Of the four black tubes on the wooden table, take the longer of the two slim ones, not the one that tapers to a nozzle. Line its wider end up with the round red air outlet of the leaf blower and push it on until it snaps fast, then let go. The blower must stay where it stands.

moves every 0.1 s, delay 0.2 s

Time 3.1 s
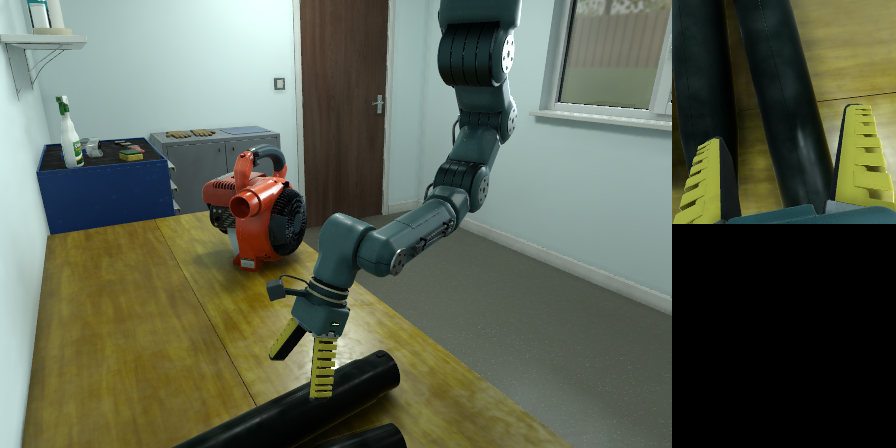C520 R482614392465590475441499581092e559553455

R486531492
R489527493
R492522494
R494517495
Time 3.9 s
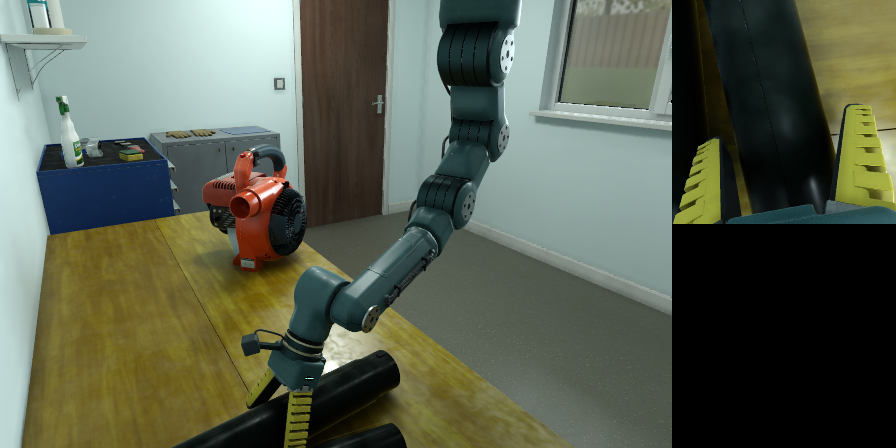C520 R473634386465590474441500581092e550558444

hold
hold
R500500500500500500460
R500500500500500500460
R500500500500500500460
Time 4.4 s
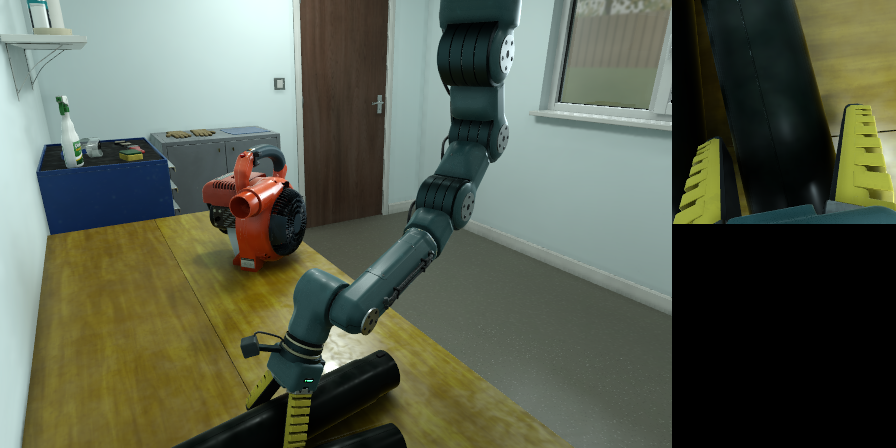C520 R473634386465590474441500581092e550558444

R500500500500500500460
R500500500500500500490
R500499500500500500490
R500498500500500500490
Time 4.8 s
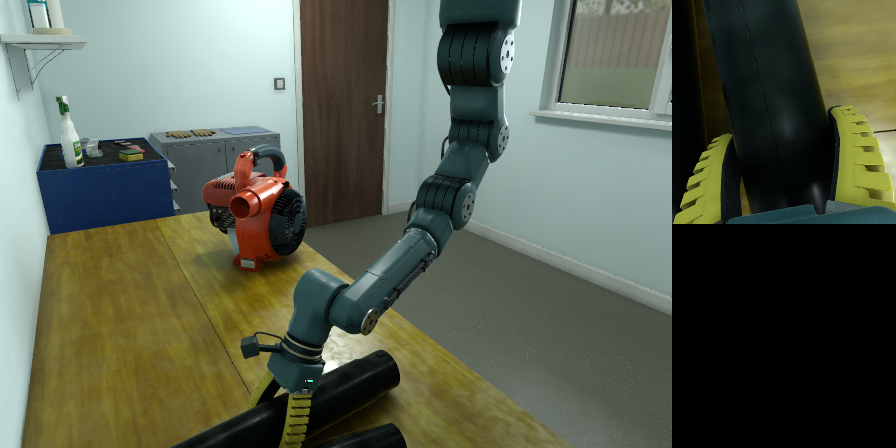C520 R473634386465590474441500581077e550558444

R500493500
R498486501
R496477505500499500500
R493469511500497500500
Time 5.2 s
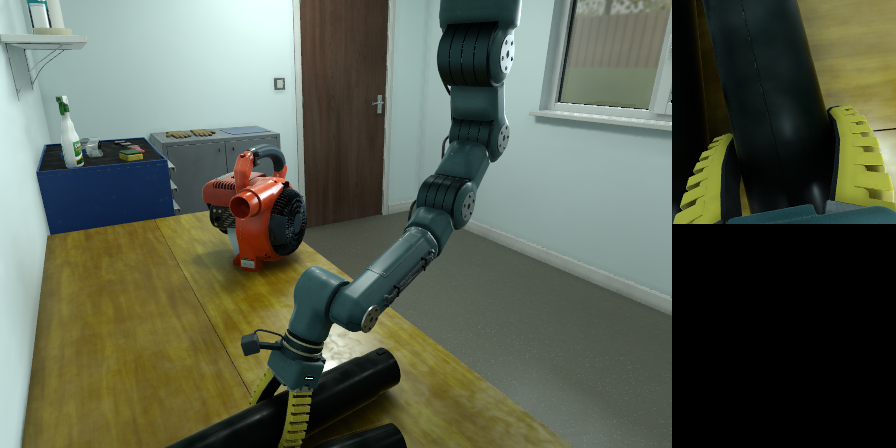C520 R473632387465590474441500581077e550558444

R487465520500493500500
R482466527500491500500
R479471533500491500500
R478475536500491500500
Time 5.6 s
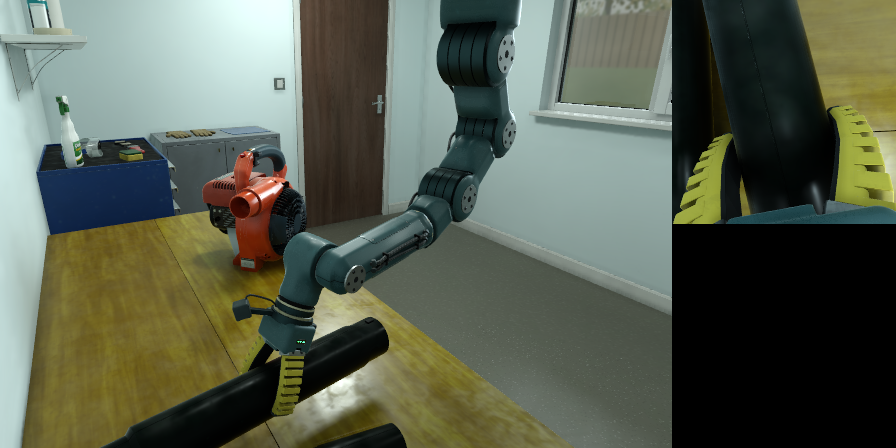C520 R469619393467590471435500576077e551555448

R476479538501492500500
R475481538501493501500
R474483539500494501500
R475486540500494500500
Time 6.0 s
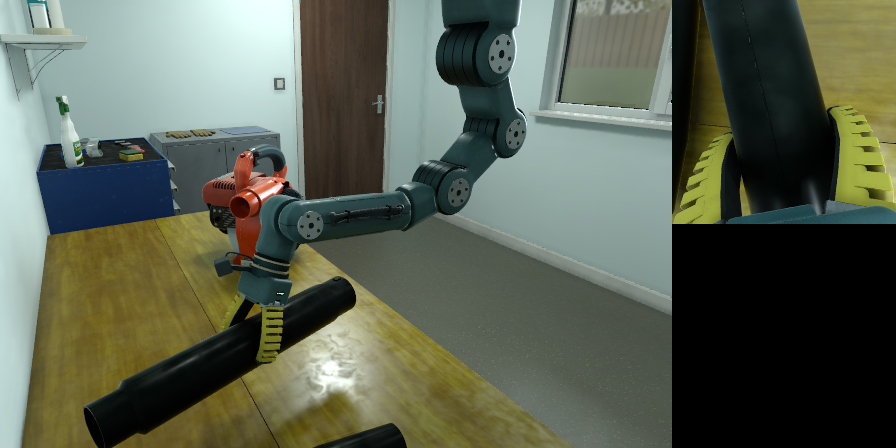C520 R460609409471590467425500567077e549552450

R476488538501495500500
R479490535501496500500
R482492529500497500500
R486495522500498500500
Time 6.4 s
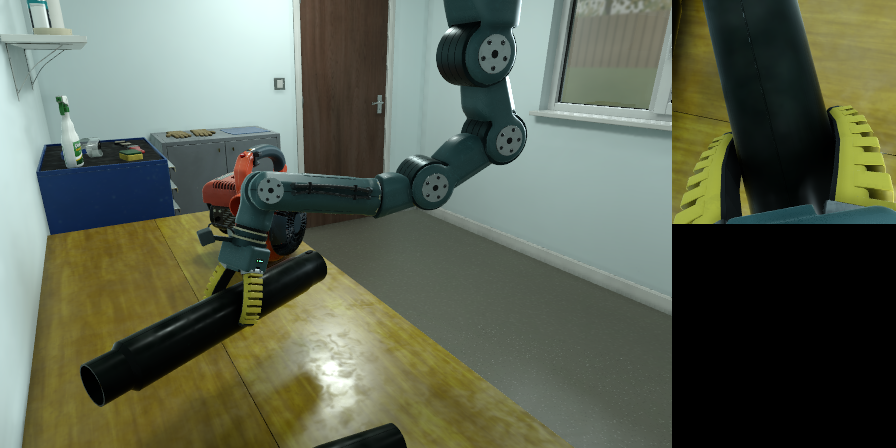C520 R449604426474590465420500560077e541550451

R493497512501499500500
hold
Re499504499
hold
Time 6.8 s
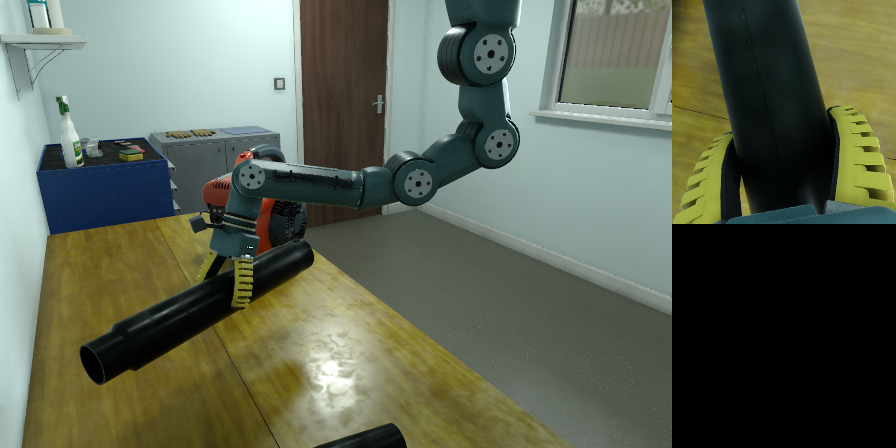C520 R445602434475590464418500557077e535548453

hold
R493497506500496500500
R485494513500493500500
R478489520500490500500
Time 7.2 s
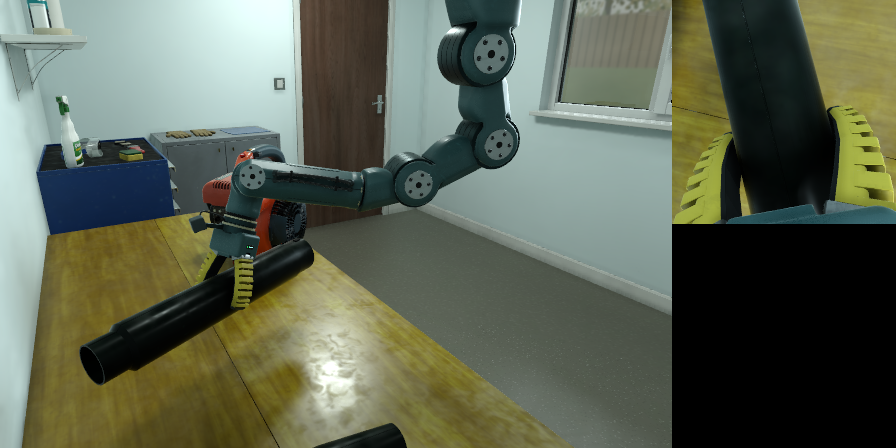C520 R445602434475590464417500556077e535549453

R477487524500488500500
R475485528500487500500
R475484530500487500500
R478483530500488500500
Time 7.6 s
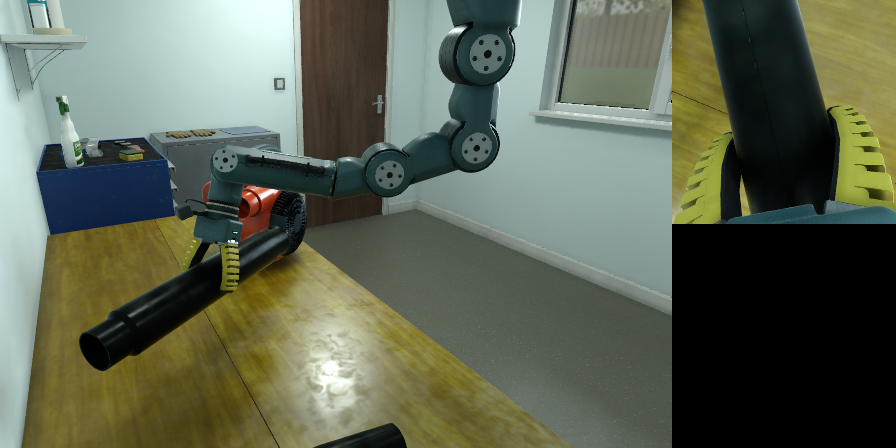C520 R435597443482590460409500542077e523545455

R481483528500489501500
R485486523500492501500
R489489519501495500500
R492492514501497500500
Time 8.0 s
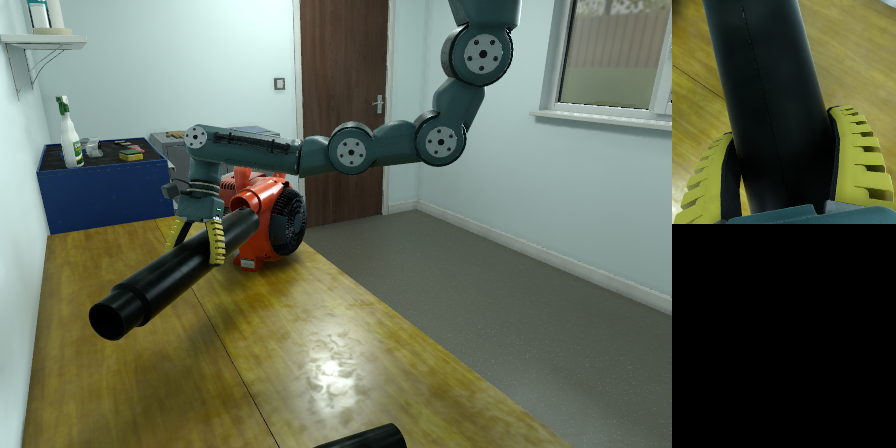C520 R427591455489590457403500524077e507536461

R494493510
R497496505
hold
hold
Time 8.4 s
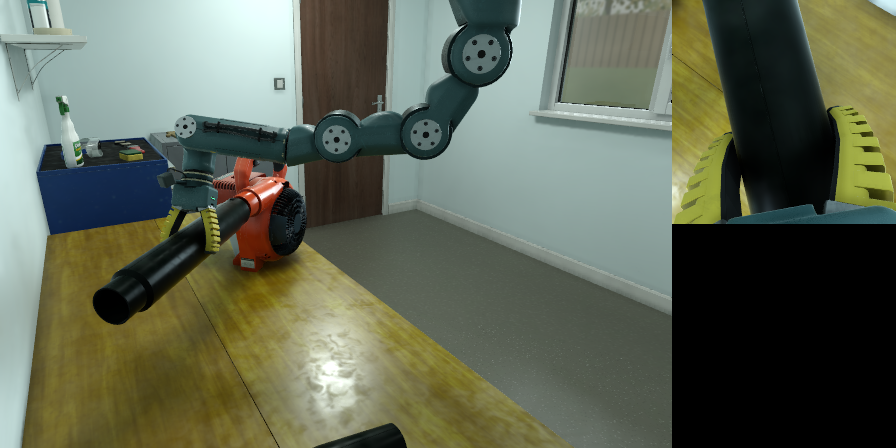C520 R424588461491590457402500520077e501530464

hold
R502499508
R505499515
R504499515
R500499508
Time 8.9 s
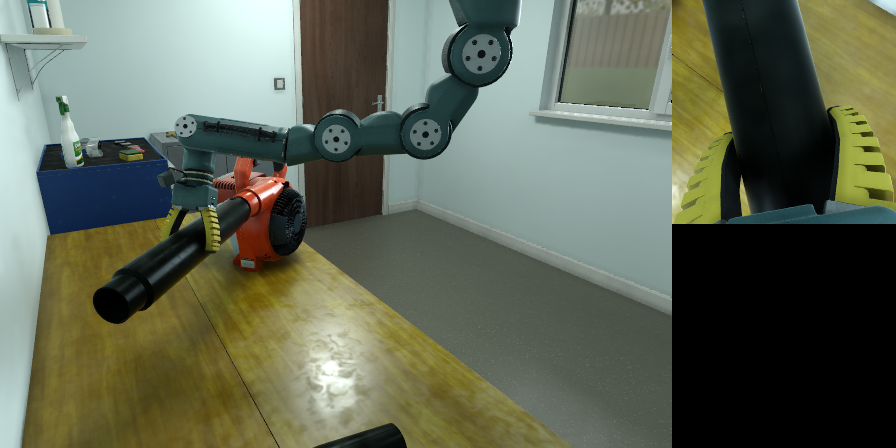C520 R424588462491590457402500521077e501530464

R498499506
R498499506
R498500506
R498500505
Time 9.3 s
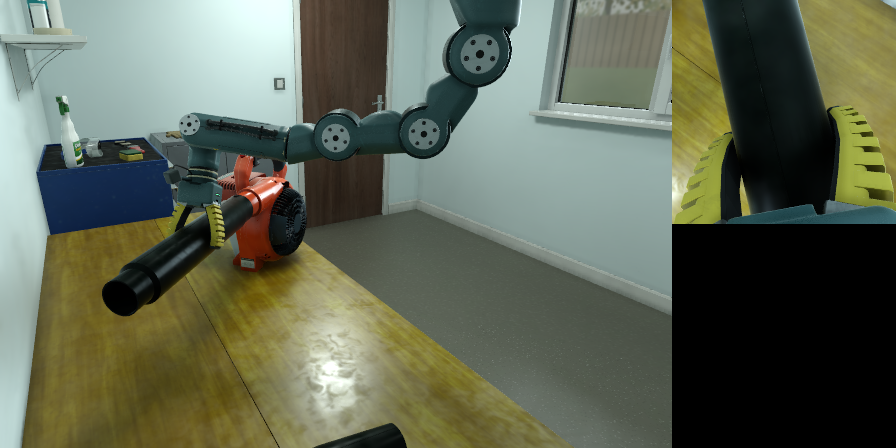C520 R425587467491590457402500521077e501530467

R497499505
R496498504500500500500
R495499504500501500500
R493499504500502500500
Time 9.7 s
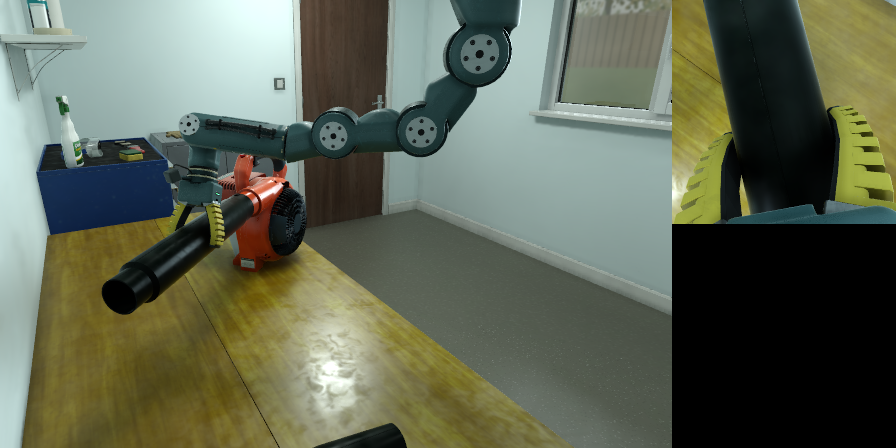C520 R424588469490590457403500522077e500529468

hold
R498499501
hold
hold
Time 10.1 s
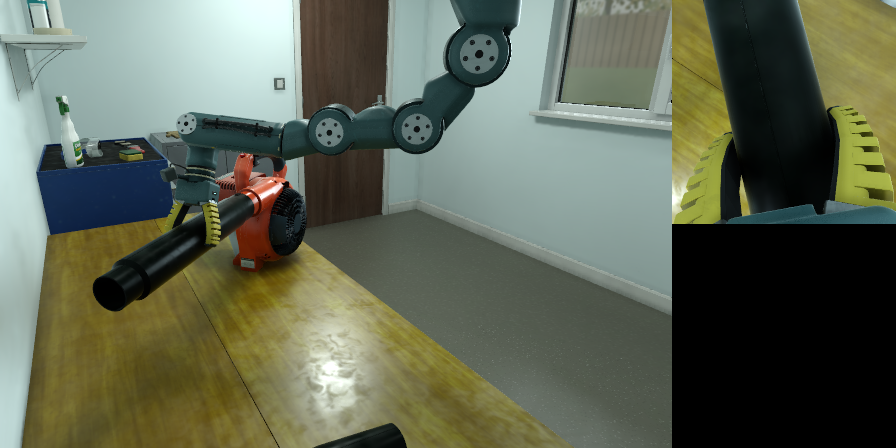C520 R422588470489590458404500526077e499528468

R495498502500501501500
R491499503500504501500
R489499503500505500500
R492500506500504500500
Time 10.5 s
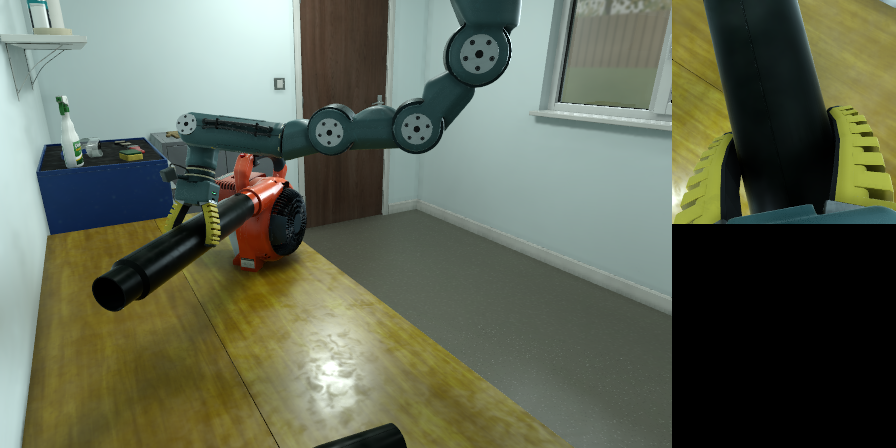C520 R421588471488590458404500527077e498528469

R501499521500503500500
R510500535
R507499522
R501500502
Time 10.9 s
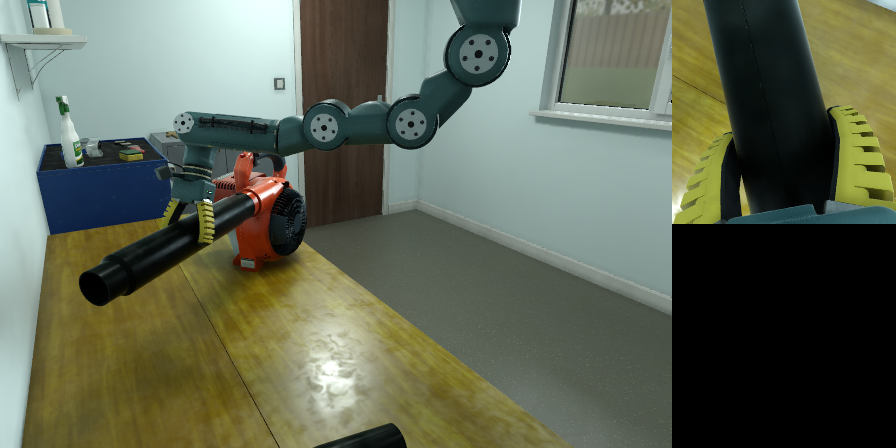C520 R419588475485590459406500533077e497526471

R499500497
hold
hold
R499501498500501500510
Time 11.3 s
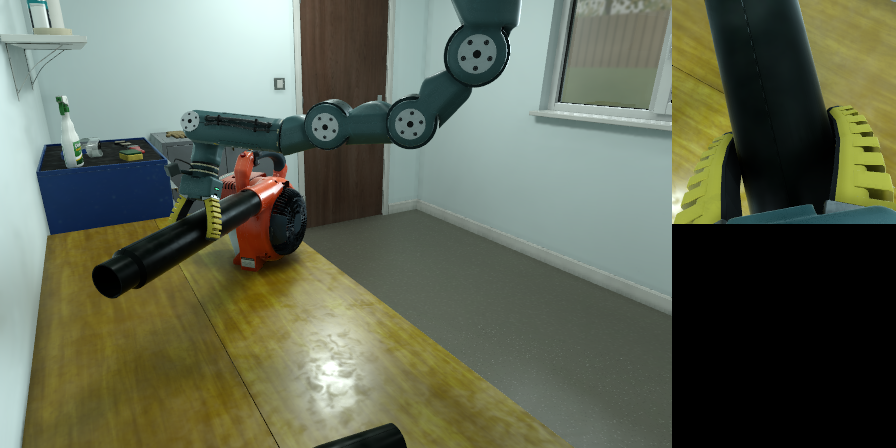C520 R420587480485590458406500533077e497526473

hold
hold
hold
R500496501
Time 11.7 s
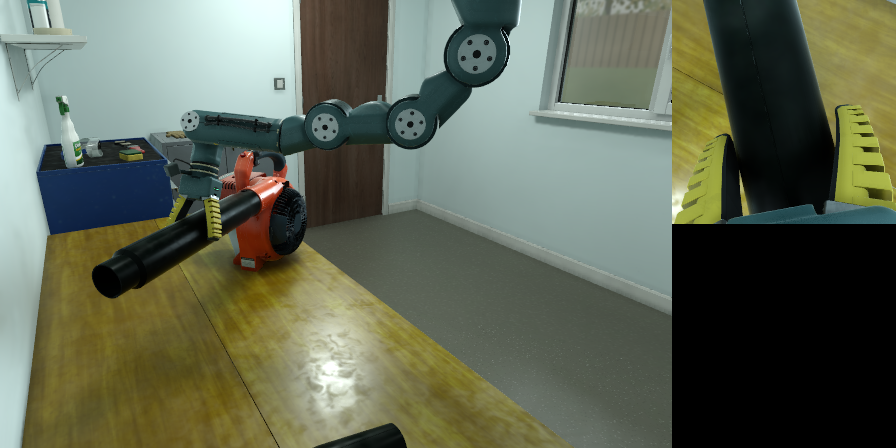C520 R420587479485590458406499533090e497526473

R500488502
R501478503
R502468504
R502461506
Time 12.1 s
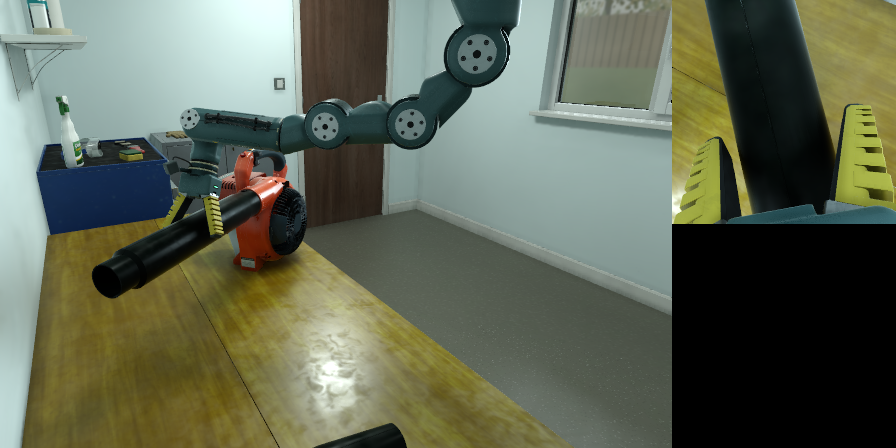C520 R420585479485590458406500534092e497525473

R502459506
R502464505
R501470504
R501481502
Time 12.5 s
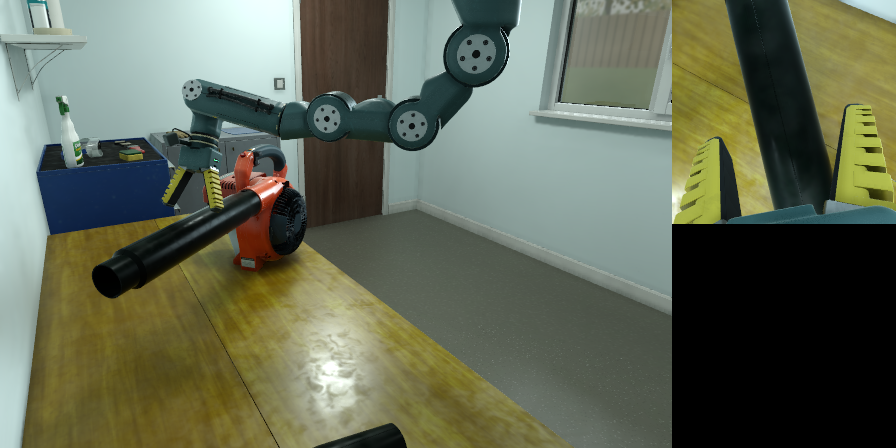C520 R421570482484590459406499534092e498521474

R501492501
hold
R500500500
hold
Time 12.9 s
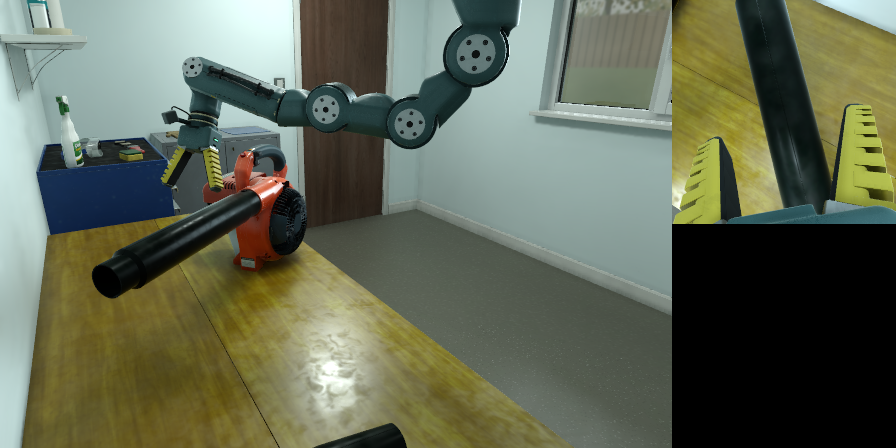C520 R421561483485590459406500534092e498518474

hold
hold
hold
hold
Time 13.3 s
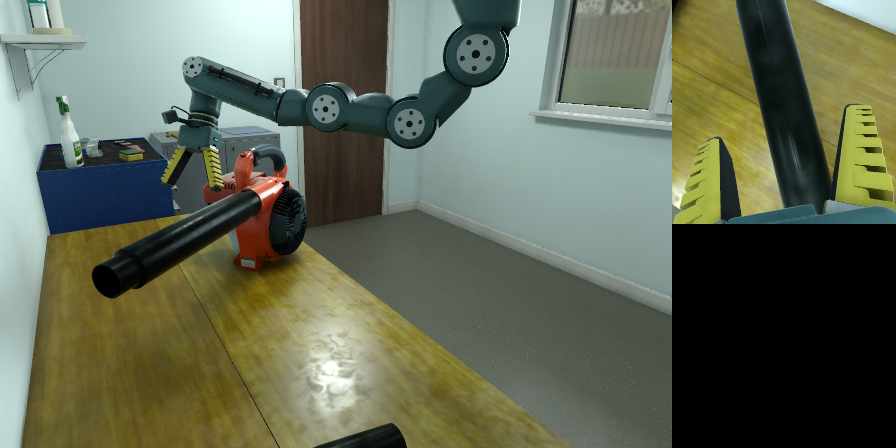C520 R421561483485590458406500534092e498518474

hold
hold
hold
hold
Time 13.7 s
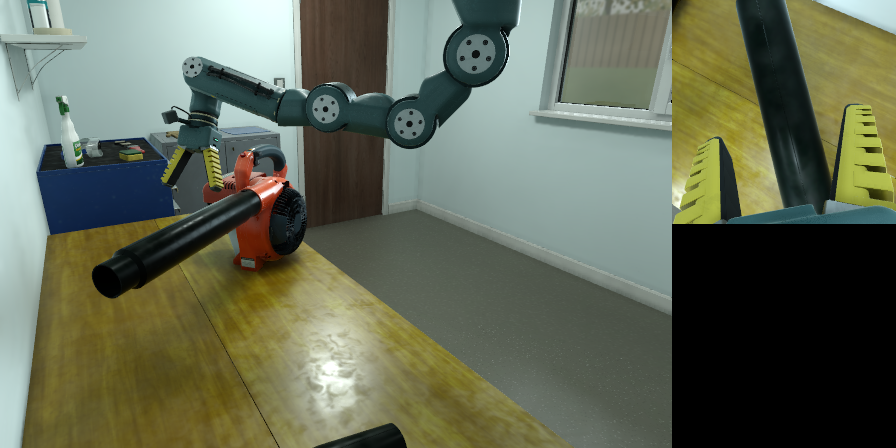C520 R421561483485590458406500534092e498518474

done
